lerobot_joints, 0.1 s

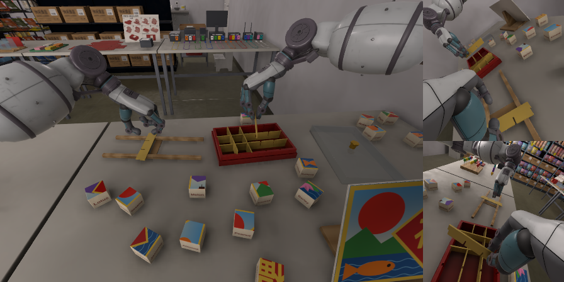R joints -24 115 59 95 133 -63 -44, 723 -345 115, -17 5 -98, 43 90 -3, 0, tips 22 47 153, 31 64 154, 6 63 155. L joints 116 30 -71 79 111 -82 -63, 804 22 62, 2 -3 -100, 33 94 -2, 20, tips 24 -30 134, 25 -86 136, 9 -55 92. Torso joints 251. Base. Camera 268 -28 429, 73 -25 -63, -33 -94 0
{"right_j1.pos": -24.3, "right_j2.pos": 115.2, "right_j3.pos": 59.2, "right_j4.pos": 94.6, "right_j5.pos": 132.9, "right_j6.pos": -63.4, "right_j7.pos": -44.3, "right_grip.pos": 0, "right_thumb_x.pos": 22.2, "right_thumb_y.pos": 47.0, "right_thumb_z.pos": 152.8, "right_index_x.pos": 30.9, "right_index_y.pos": 64.3, "right_index_z.pos": 154.5, "right_middle_x.pos": 6.2, "right_middle_y.pos": 63.2, "right_middle_z.pos": 154.6, "left_j1.pos": 116.1, "left_j2.pos": 29.6, "left_j3.pos": -70.6, "left_j4.pos": 78.6, "left_j5.pos": 110.6, "left_j6.pos": -82.2, "left_j7.pos": -62.8, "left_grip.pos": 17, "left_thumb_x.pos": 23.7, "left_thumb_y.pos": -29.9, "left_thumb_z.pos": 133.6, "left_index_x.pos": 25.2, "left_index_y.pos": -85.8, "left_index_z.pos": 135.7, "left_middle_x.pos": 8.9, "left_middle_y.pos": -54.6, "left_middle_z.pos": 92.3, "t1.pos": 251.3, "forward.pos": 0.0, "left.pos": 0.0, "turn_left.pos": 0.0}

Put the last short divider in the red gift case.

{"right_j1.pos": -29.0, "right_j2.pos": 113.2, "right_j3.pos": 62.7, "right_j4.pos": 92.9, "right_j5.pos": 136.7, "right_j6.pos": -63.7, "right_j7.pos": -63.7, "right_grip.pos": 0, "right_thumb_x.pos": 25.9, "right_thumb_y.pos": 79.5, "right_thumb_z.pos": 138.7, "right_index_x.pos": 28.4, "right_index_y.pos": 43.0, "right_index_z.pos": 144.4, "right_middle_x.pos": 6.9, "right_middle_y.pos": 51.3, "right_middle_z.pos": 148.3, "left_j1.pos": 115.7, "left_j2.pos": 28.8, "left_j3.pos": -72.0, "left_j4.pos": 76.4, "left_j5.pos": 110.2, "left_j6.pos": -83.5, "left_j7.pos": -65.3, "left_grip.pos": 17, "left_thumb_x.pos": 23.7, "left_thumb_y.pos": -30.0, "left_thumb_z.pos": 133.6, "left_index_x.pos": 25.0, "left_index_y.pos": -85.7, "left_index_z.pos": 135.7, "left_middle_x.pos": 8.9, "left_middle_y.pos": -54.6, "left_middle_z.pos": 92.4, "t1.pos": 251.3, "forward.pos": 0.0, "left.pos": 0.0, "turn_left.pos": 0.0}
